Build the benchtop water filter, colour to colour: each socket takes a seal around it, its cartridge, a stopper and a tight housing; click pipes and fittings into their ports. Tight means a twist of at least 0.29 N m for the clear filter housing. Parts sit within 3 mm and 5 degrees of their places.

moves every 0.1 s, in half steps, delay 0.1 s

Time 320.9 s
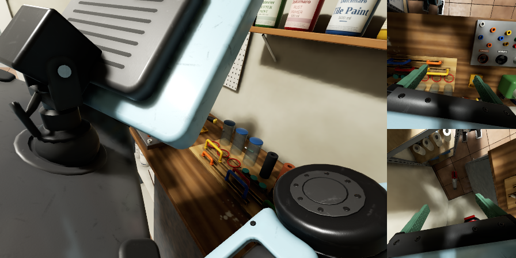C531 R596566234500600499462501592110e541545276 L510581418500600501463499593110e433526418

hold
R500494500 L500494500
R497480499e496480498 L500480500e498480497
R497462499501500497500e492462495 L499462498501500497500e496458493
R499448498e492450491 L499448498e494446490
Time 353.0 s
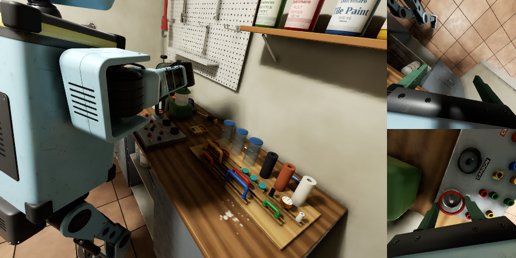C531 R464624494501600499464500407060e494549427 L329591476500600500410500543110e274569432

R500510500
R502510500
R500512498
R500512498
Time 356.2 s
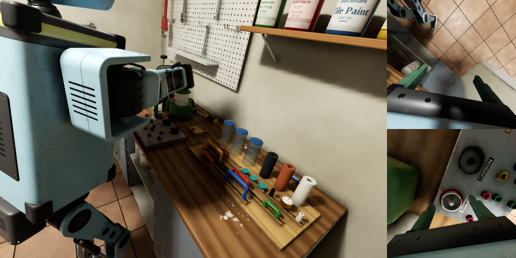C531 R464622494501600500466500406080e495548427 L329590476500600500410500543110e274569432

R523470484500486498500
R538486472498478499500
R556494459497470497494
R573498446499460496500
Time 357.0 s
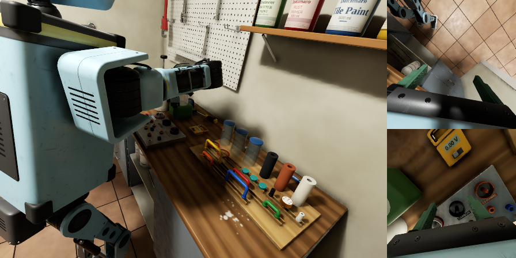C531 R493619473507600502522500402074e524541406 L329591476501600500410500543110e274569432

R599502427502444491500e566484413
R599502427502444493500e563490406
R599504427503444495500e559496398
R597506428503444495500e549500394
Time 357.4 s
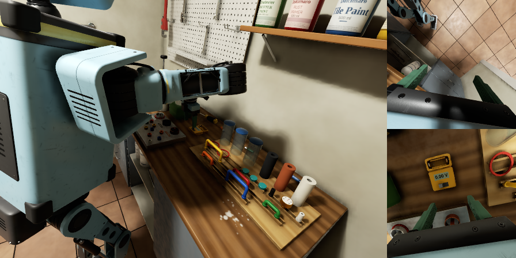C531 R515620456510599508561500421074e538538385 L329591477501600500410500543110e274569432

R596508430505444495500e539504393
R592514433505444495500e531508395
R586522435505448495500e521514404
R569522447503458497500e513514422
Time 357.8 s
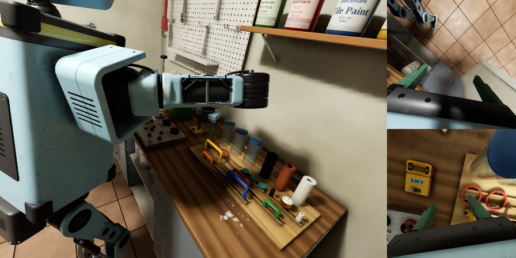C531 R537624440508598517590500456074e545540362 L329590476501600500410500543110e274569432

R547510467503472497500e506506451
R524512481500486498500
R509502496
hold
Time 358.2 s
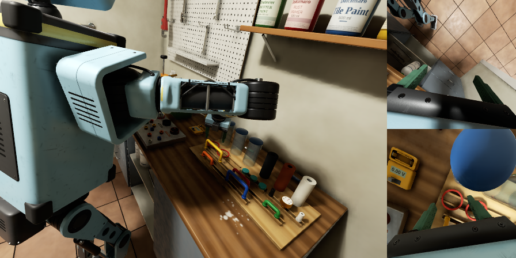C531 R542625436507598518593500465074e546541355 L329591476500600500410500543110e274569432

R500500500500500500500
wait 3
R498500500
hold
R498500500
hold
hold
R500504500
R500518500
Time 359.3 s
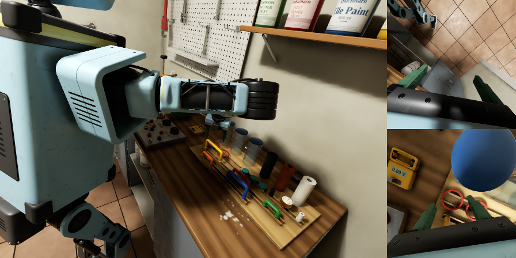C531 R542625436507598518594500465074e546541355 L329591476500600500410500543110e274569432

R500532500
R500538498502500500500
R500534500
R500522500
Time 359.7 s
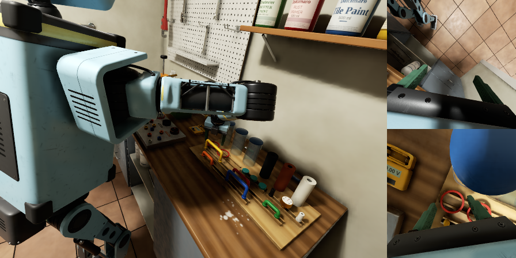C531 R542632436507598519593500464074e546544357 L329591477500600500410500543110e274569432

R500506500500500500473
hold
hold
hold
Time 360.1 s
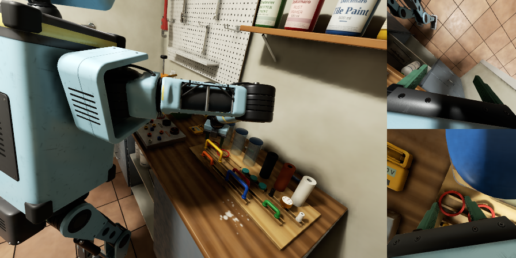C531 R542634436507598519593500464060e546544357 L329591476500600500410500543110e274569432

R500498500
R500486500
R500472500
R495464503
